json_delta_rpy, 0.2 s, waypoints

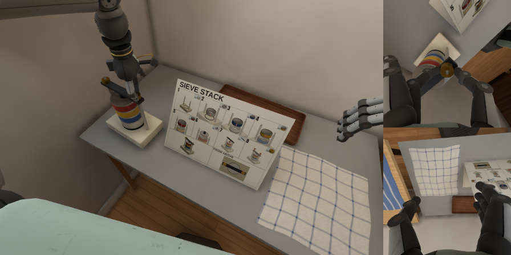R 404 -298 394, 1 0 -100, 24 97 0, 112, tips 0 -65 145, 23 64 147, 0 64 147, -23 64 147. L 545 321 258, 0 -1 -100, -94 -35 0, 25, tips 0 22 145, 23 -97 134, 0 -20 146, -23 -99 132. Base. Camera 127 18 688, 59 14 -80, 24 -97 0

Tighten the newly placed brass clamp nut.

{"right": {"position": {"x": -0.1, "y": 0.2, "z": 0.1}, "rotation": {"roll": 0.0, "pitch": -0.1, "yaw": 0.5}, "grip": 0.90, "thumb": {"thumb_x": 0.0, "thumb_y": -0.3, "thumb_z": -0.1}, "index": {"index_x": 0.0, "index_y": 0.3, "index_z": -0.1}, "middle": {"middle_x": 0.0, "middle_y": 0.3, "middle_z": -0.1}, "ring": {"ring_x": 0.0, "ring_y": -0.8, "ring_z": 0.8}}, "left": {"position": {"x": 0.2, "y": -1.1, "z": -0.1}, "rotation": {"roll": 0.2, "pitch": -0.3, "yaw": -36.5}, "grip": 0.08, "thumb": {"thumb_x": 0.0, "thumb_y": -16.3, "thumb_z": -5.2}, "index": {"index_x": 0.0, "index_y": 8.7, "index_z": 6.1}, "middle": {"middle_x": 0.0, "middle_y": 23.1, "middle_z": -9.7}, "ring": {"ring_x": 0.0, "ring_y": 10.5, "ring_z": 8.0}}, "base": {"forward": -0.1, "left": 0.0, "turn_left": 0.0}}
